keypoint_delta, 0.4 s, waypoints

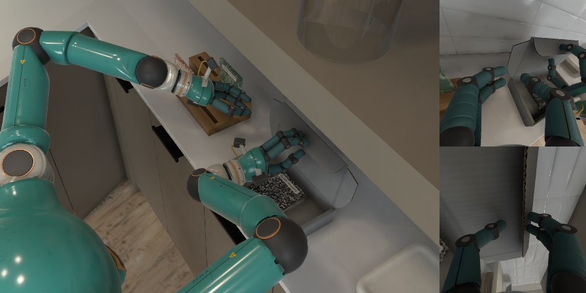R 175 854 742, 92 -7 39, -6 -100 -4, 34, tips 0 -20 143, 12 32 147, -12 30 146. L 54 848 872, 90 43 -4, 8 -26 -96, 23, tips 0 22 144, 12 -19 146, -12 -19 146. Base. Camera 1002, 0 75 66, 100 0 0

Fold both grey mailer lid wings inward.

R473443462480561506510553506t500491502i500495499m500497501 L507501506501497492501501505t500502501i500496501m500496501 B500500500
